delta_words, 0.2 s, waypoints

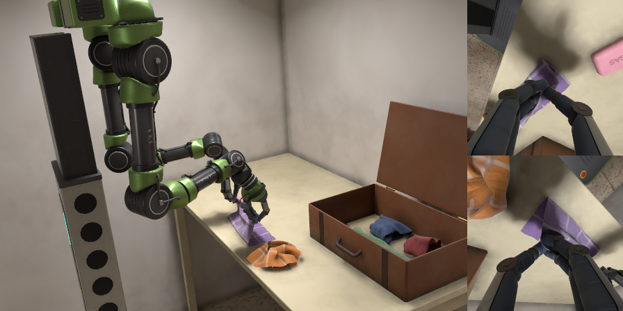R 18 722 1485, 4 96 29, -91 -9 41, 0, tips 0 -5 146, 12 3 147, -12 4 148. L -68 722 1675, 5 98 -17, 60 11 79, 0, tips 0 4 146, 12 -4 147, -12 -6 148. Base. Camera 815, -3 31 95, 100 9 0

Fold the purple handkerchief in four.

R right 13 down 13 away 2 tipnear 1 tipleft 3t500519490i500485493m500484492 L right 17 down 13 away 4 tipnear 1 cw 1 tipleft 3t500481489i500514493m500518491 B500500500
